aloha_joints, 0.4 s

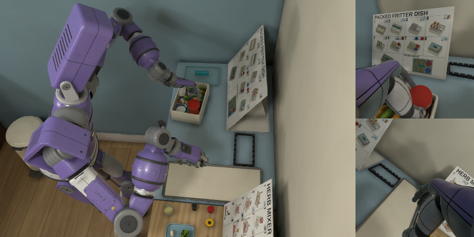R joints 61 35 -47 129 31 -106 60, 436 -101 183, -1 0 -100, 100 -1 -1, 63, tips 15 8 125, 23 86 125, 6 85 126, -10 40 66. L joints 72 79 -85 132 20 -56 118, 426 248 111, 24 -38 -89, -85 -53 0, 31, tips 15 -15 124, 15 -78 126, 6 -44 69, -10 -41 61. Torso joints 504. Base. Camera 512 -770 1395, -9 58 -81, 100 5 -8
[1.254, 1.372, -1.484, 2.306, 0.348, -0.981, 2.068, 0.33, 0.015, -0.015, 0.124, 0.015, -0.078, 0.126, 0.006, -0.044, 0.069, -0.010, -0.041, 0.061, 1.057, 0.603, -0.822, 2.256, 0.533, -1.848, 1.040, 0.65, 0.015, 0.008, 0.125, 0.023, 0.086, 0.125, 0.006, 0.085, 0.126, -0.010, 0.040, 0.066, 0.504, 0.000, 0.000, 0.000]

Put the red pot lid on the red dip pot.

[1.167, 1.324, -1.507, 2.231, 0.214, -0.937, 2.152, 0.17, 0.015, -0.019, 0.124, 0.016, -0.072, 0.125, 0.006, -0.044, 0.069, -0.010, -0.041, 0.061, 1.057, 0.603, -0.822, 2.256, 0.533, -1.848, 1.040, 0.66, 0.015, 0.007, 0.125, 0.023, 0.086, 0.125, 0.006, 0.085, 0.125, -0.010, 0.040, 0.066, 0.504, 0.000, 0.000, 0.000]
